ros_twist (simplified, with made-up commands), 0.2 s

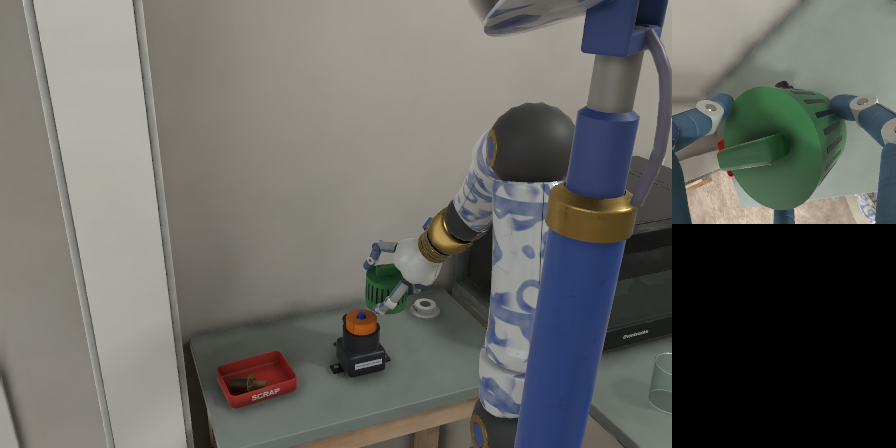R 481 -170 1031, 63 9 -77, -76 -12 -64, 85, tips 0 -53 146, 43 25 147, -42 24 146. Base. Camera -265 539 1622, 72 -56 -41, -62 -79 0

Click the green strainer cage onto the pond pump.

twist: {linear: {x: 0.068, y: 0.126, z: 0.026}, angular: {x: 0.01, y: -0.01, z: 0.35}}
gripper: {position: 0.070}
thumb: {thumb_x: 0.000, thumb_y: 0.000, thumb_z: 0.000}
index: {index_x: 0.000, index_y: 0.000, index_z: 0.000}
middle: {middle_x: 0.000, middle_y: 0.000, middle_z: 0.000}
cmd_vel: {linear: {x: 0.000, y: 0.000}, angular: {z: 0.00}}
